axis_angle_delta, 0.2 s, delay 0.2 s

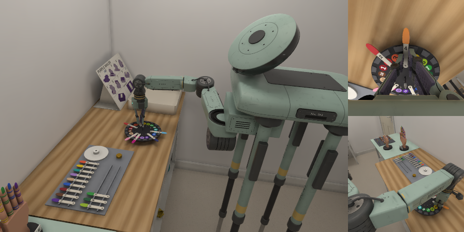R 665 -355 51, -2 4 -100, -88 -48 0, 11. Base. Camera 358 928 853, 7 -86 -50, -99 -12 7

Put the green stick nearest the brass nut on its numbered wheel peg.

position: 0.0 0.0 0.4; rotation: 0.16 0.94 0.32 0.1
base: 0.0 0.0 0.0
